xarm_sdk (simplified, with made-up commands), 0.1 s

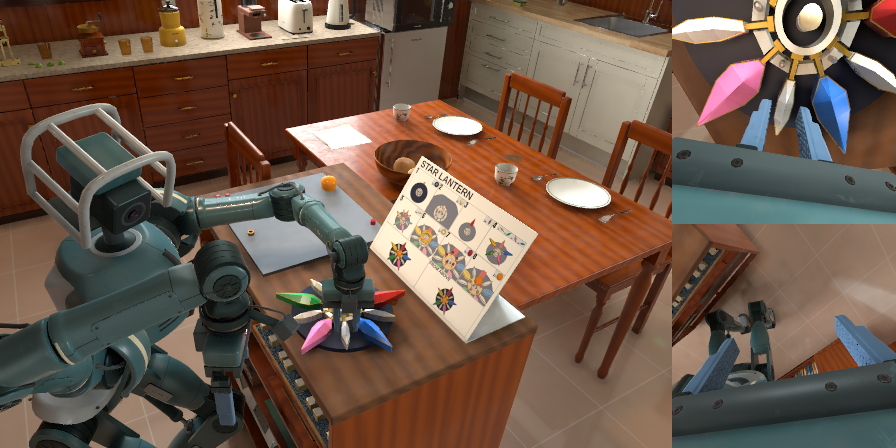R 330 -349 280, 0 0 -100, 0 -100 0, 110. L 503 15 48, -1 1 -100, 100 7 -1, 30. Base. Camera 470 -877 911, 0 83 -55, 100 1 2
right.set_servo_cartesian([330.1, -349.1, 279.8, 180.0, 0.0, 0.0])
right.set_gripper_position(850)
left.set_servo_cartesian([502.5, 14.7, 48.3, -179.4, -0.4, 94.3])
left.set_gripper_position(230)
base.move(0.0, 0.0, 0.0)

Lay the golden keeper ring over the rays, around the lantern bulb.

left.set_servo_cartesian([502.5, 14.3, 54.5, -179.3, -0.4, 94.3])
